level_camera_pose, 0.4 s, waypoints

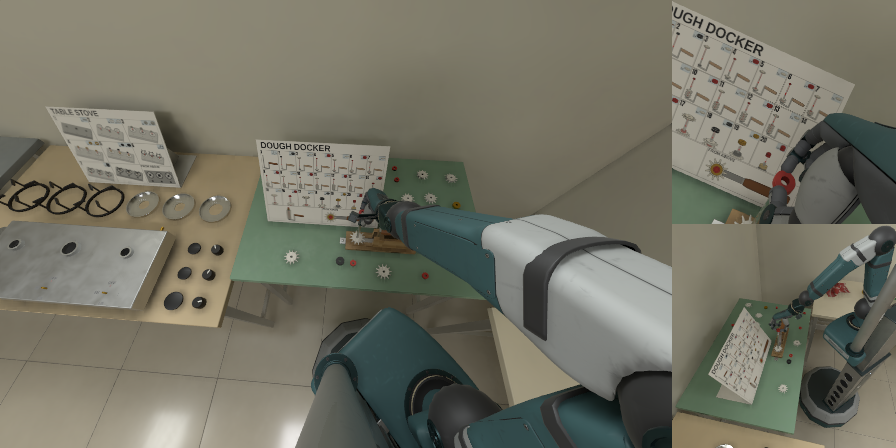R 74 562 330, -32 95 6, 19 0 98, 9, tips 17 30 107, 18 62 108, 6 44 66. Base. Head 50 62. Camera 763, 0 88 47, 100 0 0
R518641333468595506519500598009t500500500i500500500m500500500 B500500500 E500500

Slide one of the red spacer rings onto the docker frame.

R518664333468595506519500598005t500501499i501495498
